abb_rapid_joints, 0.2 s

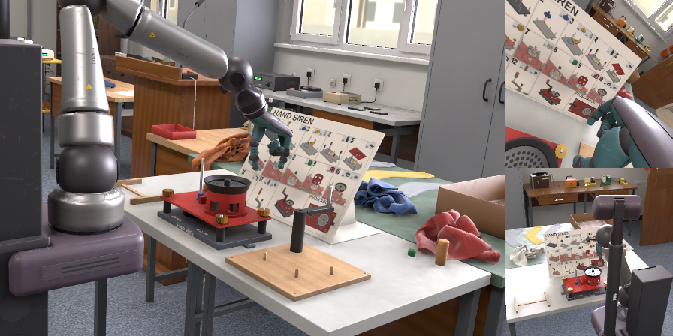R joints -73 21 -86 114 37 31 -22, 507 -7 171, -1 0 -100, 98 -18 -1, 34, tips 15 13 124, 15 80 125, 6 44 74, -10 40 66, -22 39 60. Torso joints 590. Base. Camera -405 -1067 489, 61 75 -23, 78 -61 8
MoveAbsJ [-73.2,21.2,-86.3,113.9,37.1,31.1,-21.6], vmax, fine, tool0;
g_MoveTo 33.8;
Set_thumb [14.7,13.3,124.2];
Set_index [15.3,80.4,125.1];
Set_middle [6.5,43.9,73.8];
Set_ring [-9.8,40.0,65.9];
Set_little [-21.6,38.8,59.8];
Set_torso [589.7];
Set_base [0.0,0.0,0.0];

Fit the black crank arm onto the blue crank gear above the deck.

MoveAbsJ [-70.9,29.2,-88.0,112.7,38.9,33.1,-11.9], vmax, fine, tool0;
g_MoveTo 34.3;
Set_thumb [14.1,13.0,125.0];
Set_index [15.4,80.2,125.1];
Set_middle [6.5,43.9,74.0];
Set_ring [-9.8,40.0,65.7];
Set_little [-21.2,39.2,59.4];
Set_base [0.1,0.1,0.0];
